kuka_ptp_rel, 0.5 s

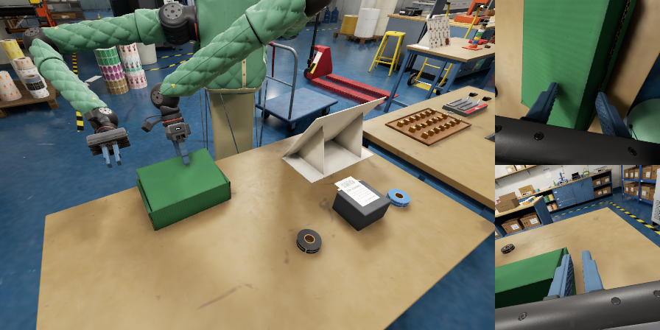R joints 55 83 -81 125 -34 -23 113, 711 -398 161, 91 37 -20, 37 -93 -4, 15. L joints 109 -3 -121 104 79 -72 45, 652 -205 114, 40 19 -90, -81 -38 -44, 55. Torso joints 681. Base. Camera 1326 -66 611, -78 9 -62, 10 99 1

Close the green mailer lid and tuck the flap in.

R: PTP_REL {A1 -0.01, A2 0.15, A3 0.09, A4 0.03, A5 -0.13, A6 0.12, A7 0.25}
L: PTP_REL {A1 -5.77, A2 6.22, A3 5.57, A4 -3.43, A5 13.01, A6 4.75, A7 -13.43}
L: GRIP(59.7)
SET_torso({t1 -1.2})
SET_base({forward -0.1, left 0.0, turn_left -0.04})
